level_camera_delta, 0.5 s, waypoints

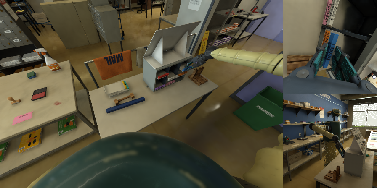R 440 548 758, -24 86 45, -41 -51 75, 24. Base. Head 8 51. Camera 766, 0 78 62, 100 0 0

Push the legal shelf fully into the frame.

R493497515519500511500 B500500500 E501500
